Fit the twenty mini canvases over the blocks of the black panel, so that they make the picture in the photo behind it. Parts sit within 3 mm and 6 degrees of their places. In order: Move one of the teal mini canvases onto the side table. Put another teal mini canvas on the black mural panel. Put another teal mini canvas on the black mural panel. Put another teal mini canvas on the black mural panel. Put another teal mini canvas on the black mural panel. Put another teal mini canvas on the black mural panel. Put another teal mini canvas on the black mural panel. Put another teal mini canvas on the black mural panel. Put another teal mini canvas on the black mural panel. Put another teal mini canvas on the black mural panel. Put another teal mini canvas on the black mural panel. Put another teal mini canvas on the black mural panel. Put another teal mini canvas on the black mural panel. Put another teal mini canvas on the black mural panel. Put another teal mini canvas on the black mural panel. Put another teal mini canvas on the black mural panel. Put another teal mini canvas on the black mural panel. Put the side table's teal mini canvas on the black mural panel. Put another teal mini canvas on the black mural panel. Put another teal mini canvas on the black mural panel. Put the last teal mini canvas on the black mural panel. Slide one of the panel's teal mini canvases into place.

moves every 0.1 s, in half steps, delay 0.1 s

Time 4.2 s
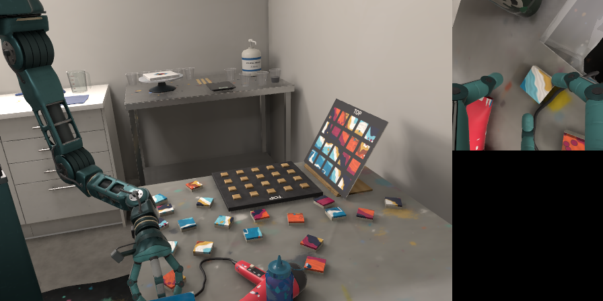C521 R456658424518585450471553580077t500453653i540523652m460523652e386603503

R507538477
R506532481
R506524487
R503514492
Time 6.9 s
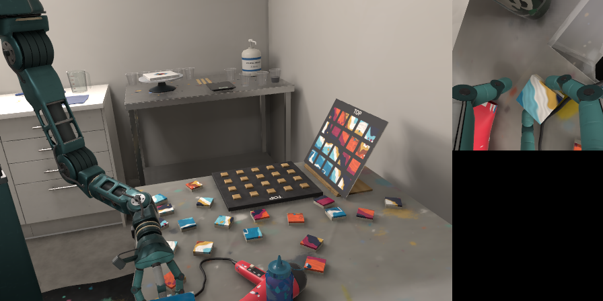C521 R458657421519585451470553580056t500466652i532519653m468519653e389602500

R538494609500476500500
R540502623500472500500i492495498m508496498
R538502625500470500500
R533502627500468500500m508495497
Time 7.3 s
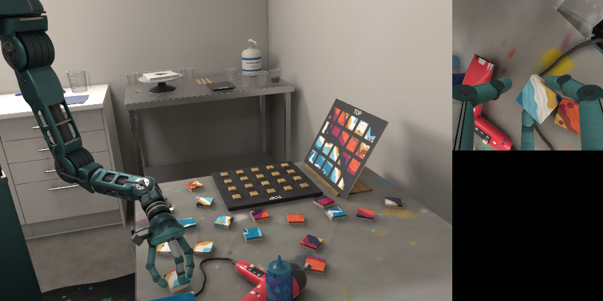C521 R465655442526585454458553574055t500466652i532519653m468519653e383605508

R527500628500466500500i491495497m509495497
R521500629500466500500i490494497
R517502631502466498500m509495497
R511502630502466498500i490494497m510494497
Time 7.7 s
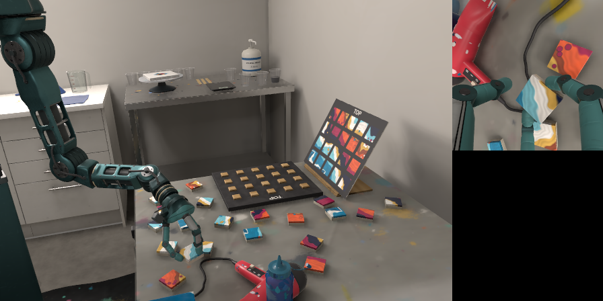C521 R472655469536585461442553562055t500466652i532518653m468518653e376606514

R507502632502464500500
R503502631502464500500i489494496m511494497
R497502631502464500500i489493496
R491502632502464500500i488493496m512493497
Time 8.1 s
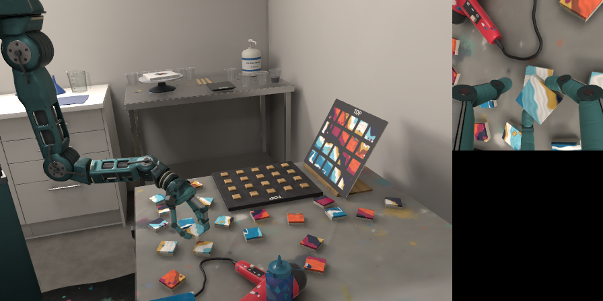C521 R473655496544585471429553546055t500466652i532518653m468518653e370607516

R487502631502464500500
R481502631502464500500
R477502630502462500500i487493496m513492496
R471502627502462500500
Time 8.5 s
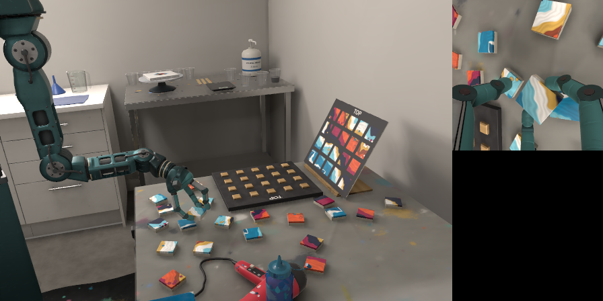C521 R471655524550585483419553526055t500466652i532518653m468518653e366607516

R467502627502462500500i487492496m514492496
R461502626502462500500
R457502626500464500500i486492495m515492495
R452502621500464500500
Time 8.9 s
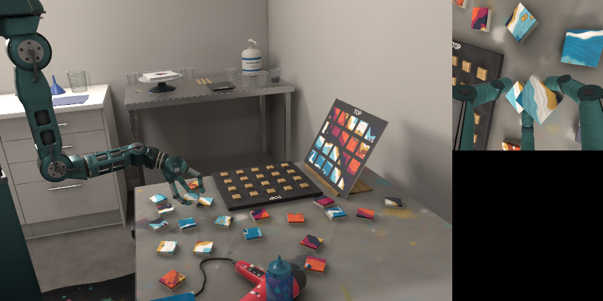C521 R464655550553585497415553504054t500466652i532518653m468518653e365607515

R446502620502464502500i485492495m515491495
R440502618502464502500m516491495
R436500615502464500500i485491495
R438502603502468500500
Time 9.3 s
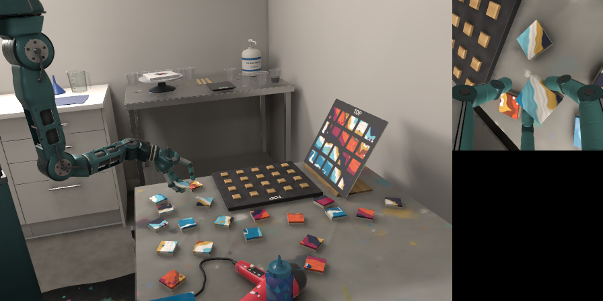C521 R453656575552585510417553483054t500466652i531518653m468518653e366607517

R445502590502472502500i484491495m517490494
R462500564502480502500
R478500536
R490502513500496500500i483490495m518490494
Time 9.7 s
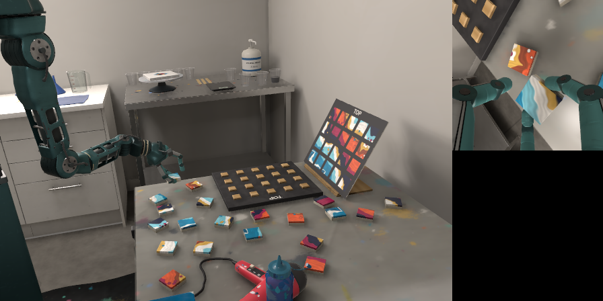C521 R441656594549585520422553467054t500466652i531518653m468518653e368607520

hold
hold
Ri482490494m519489493
hold
R500508500i482489494
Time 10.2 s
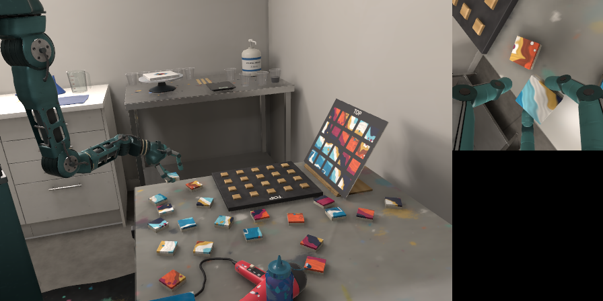C521 R440656596549585521422553466054t500466652i531518653m469518653e368607520

R500526500i481489494
R500538500m520489493
R500540500i481489493
R500534502i480489493
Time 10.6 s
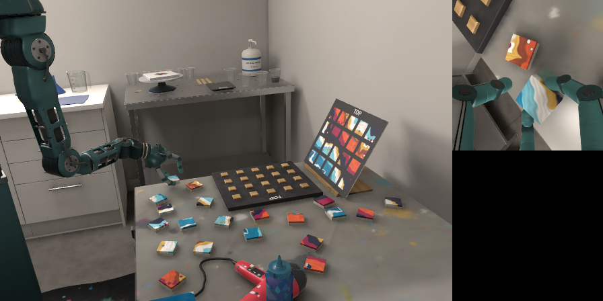C521 R440660596549585521422553466054t500466652i531518653m469518653e368607521

R500528500m520488492
R500520500
R500512500i479488492m521488492
R500506500
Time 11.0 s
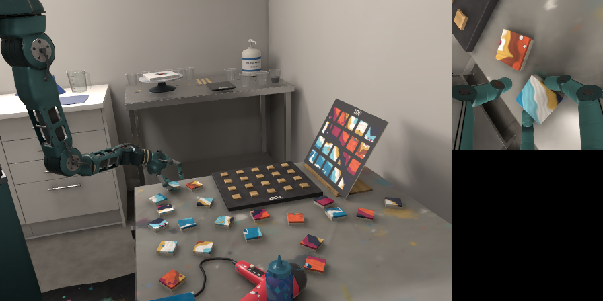C521 R440666596549585521422553466054t500466652i531518653m469518653e369607522

hold
Rm522488492
Ri478488491
hold
Rt500493500i483490492m517490493
R500500500t500488500i489494494m511494494
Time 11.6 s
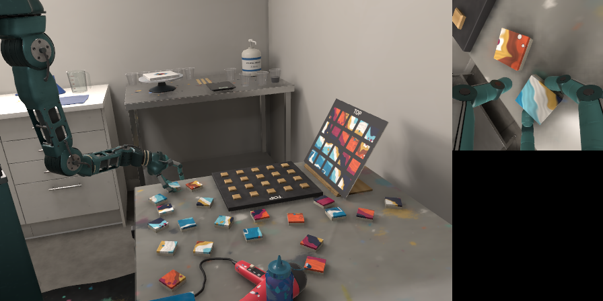C521 R440667596549585521422553466054t500466652i531518653m469518653e369607522

R500498500t500484500i496498496m505497496
R500494500t500487500i500500498m500500498
Ri502501499m498501499
R500496500i504502500m496502500
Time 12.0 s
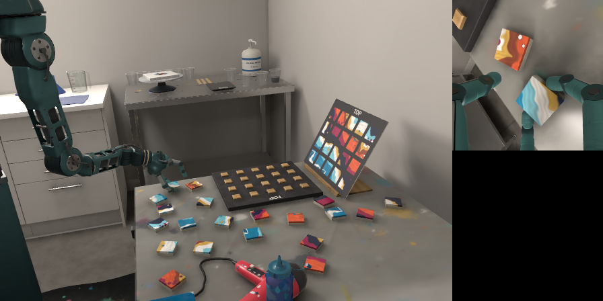C521 R440667596549585521422553466068t500449652i533519650m467519651e369607522

R500496500i506503501m494503501
R502496500i508505502m491505502
R500494500i509505502m491505502
R500490500i507504501m493504501
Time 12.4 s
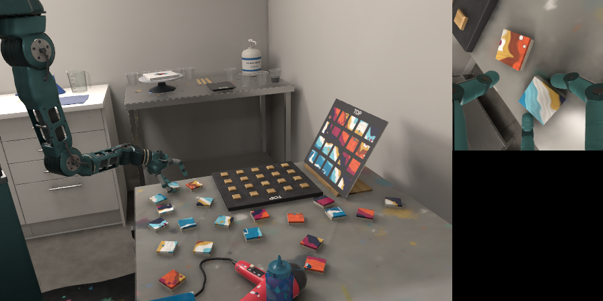C521 R440666596549585521422553466081t500447652i540523652m460523652e369607522

R500480500
R500464498
R502456484500504502500
R505462460499512506500
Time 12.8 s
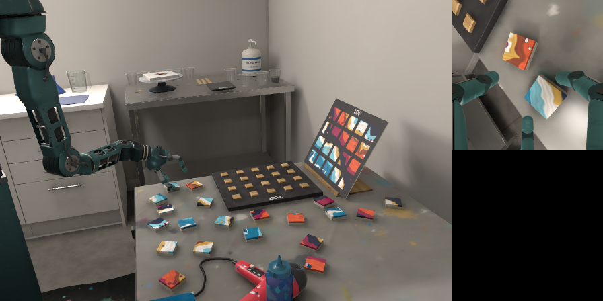C521 R440660596548585521422553466088t500447652i545526652m455526653e368607521

R508474428497520508500
R512488399497528512500
R516498381496534514500
R517500375496538514500
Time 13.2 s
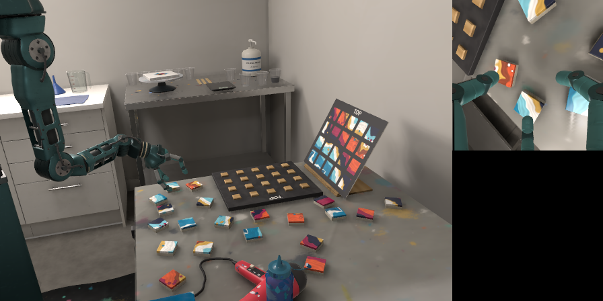C521 R442656579545589512414547478089t500447652i546526652m455526652e365607515

R515500373496538514500
R515500373498536514500
R515500371498536514500
R517500371498538514500
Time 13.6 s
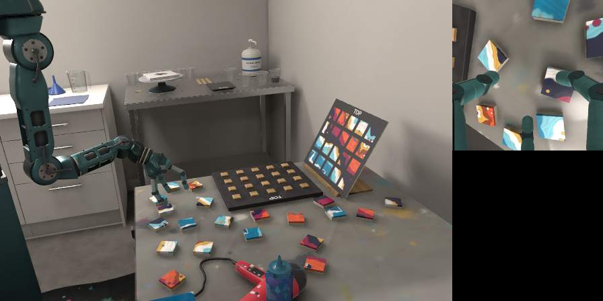C521 R445656552537593501407537501089t500447652i546526652m455526652e358606509

R517500373500538514500
R517500371500538514500
R517500369502536514500
R517500371503536512500
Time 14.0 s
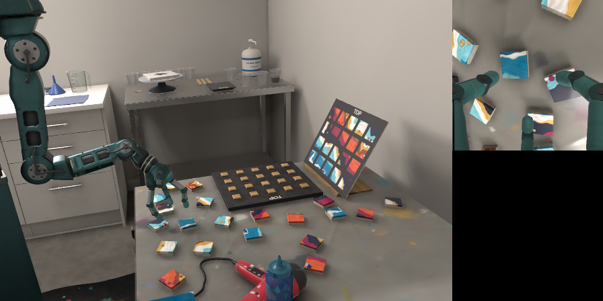C521 R448656525526596493407527527089t500447652i546526652m455526652e354606511

R517500371503536512500
R517500369505538513500
R519500369507538513500
R519500369507536513500
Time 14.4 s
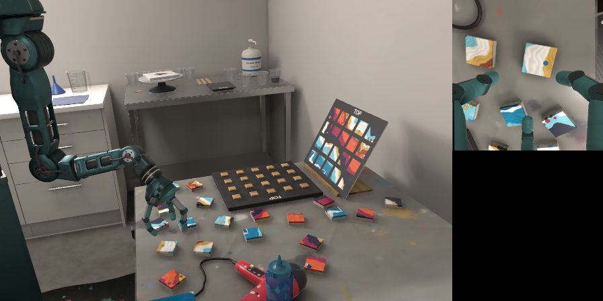C521 R450657502516598492414518548089t500447652i546526652m455526652e360607516

R519500369507536513500
R517500369507538511500
R517498373507536511500
R514498383507532509500
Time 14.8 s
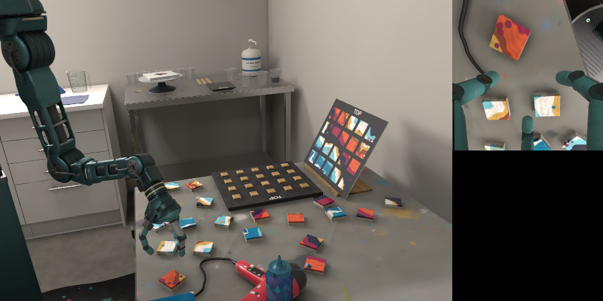C521 R454657472505600496431506572089t500447652i546526652m455526652e376606513

R513498407505526507500
R507500442504516504500
R503500472500508502500
hold
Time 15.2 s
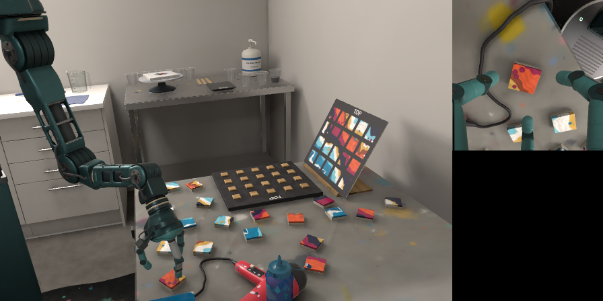C521 R456657456500600501442499582089t500447652i546526652m455526652e388603503

hold
hold
hold
R500510502t500505500i496497500m504498500
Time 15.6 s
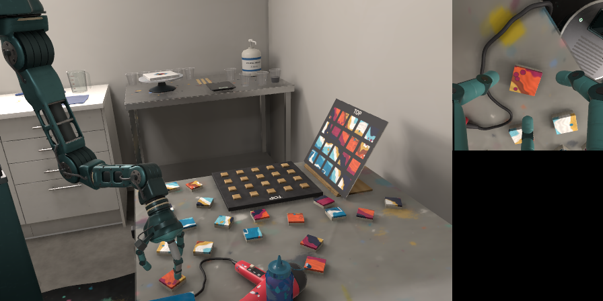C521 R456657455500600500443500582089t500447652i546526652m455526652e389603503

R498520504
R497532506t500505500i496497500m504498500
R500538502t500505500i496498500m504497500
R500540500t500502500m503498500
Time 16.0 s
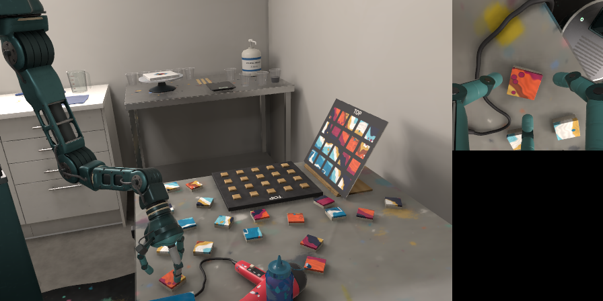C521 R455661456500600500443500582079t500452652i541524652m458524653e388603503

R500538500t500506499i493496499m507496499
R500530500t500501500i499500500m501499500
R500520500t500504499i495497499m505497499
Rt500499501i501501501m499501501
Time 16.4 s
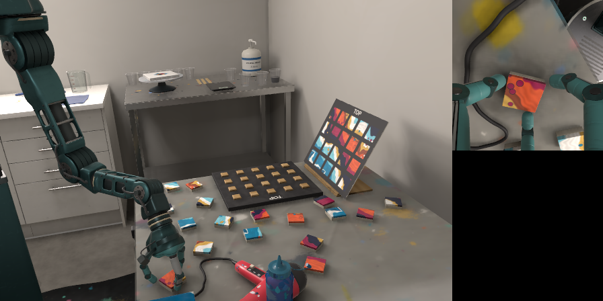C521 R455668456500600500443500582069t500457652i537521652m463521652e389603503

Rm498501500
R500500500
hold
Rt500503500i497498500m503499500
Rt500506500i495497500m504498501
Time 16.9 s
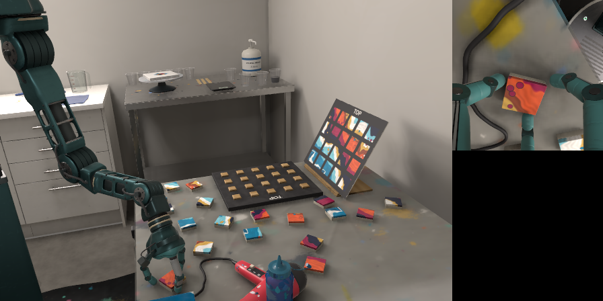C521 R455669456500600500443500582071t500456653i538522653m462522652e389603503

R500498500m504498500
Rt500506500i495497500m504497500
Rt500502499i498499499m502499499
Rt500505498i494496498m506496498
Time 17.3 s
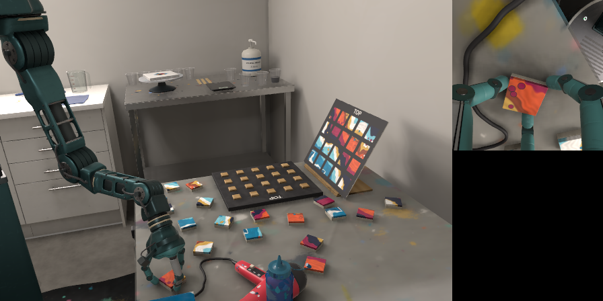C521 R455669456500600500443500582060t500462653i533519653m466520653e389603503

R500496500t500507498i490495497m509495498
R500486500
R500470500
R500452502
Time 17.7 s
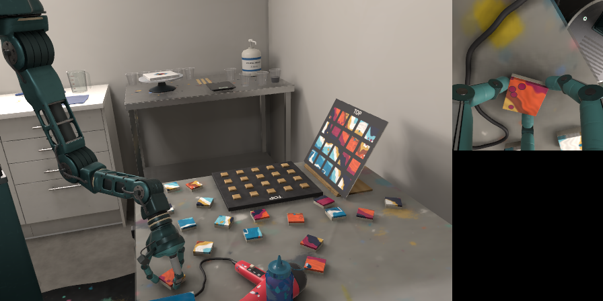C521 R455667456500600500443500582058t500464652i532519652m467519652e389603503

R499438508
R499438528500496500500
R496444552502492500500
R494458584502490500500
